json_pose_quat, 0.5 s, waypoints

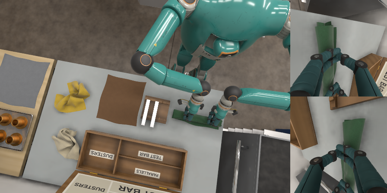R 502 -70 901, 56 0 -83, -83 0 -56, 0, tips 0 -1 143, 12 2 146, -12 3 146. L 501 65 901, 57 0 -82, 82 -1 57, 0, tips 0 1 143, 12 -3 146, -12 -4 146. Base. Camera 577 -295 1804, -16 -3 -99, -20 98 0
{"right": {"position": [0.502, -0.070, 0.901], "rotation": [0.210, -0.675, 0.676, -0.207], "gripper": 0.000, "thumb": [0.000, -0.001, 0.143], "index": [0.012, 0.002, 0.146], "middle": [-0.012, 0.003, 0.146]}, "left": {"position": [0.501, 0.065, 0.901], "rotation": [0.209, 0.679, 0.671, 0.212], "gripper": 0.000, "thumb": [0.000, 0.001, 0.143], "index": [0.012, -0.003, 0.146], "middle": [-0.012, -0.004, 0.146]}, "base": [0.000, 0.000, 0.000]}

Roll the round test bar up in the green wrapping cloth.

{"right": {"position": [0.483, -0.070, 0.894], "rotation": [0.201, -0.678, 0.678, -0.200], "thumb": [0.000, -0.004, 0.144], "index": [0.012, 0.004, 0.146], "middle": [-0.012, 0.004, 0.147]}, "left": {"position": [0.482, 0.064, 0.895], "rotation": [0.203, 0.682, 0.674, 0.201], "thumb": [0.000, 0.004, 0.144], "middle": [-0.012, -0.005, 0.146]}}
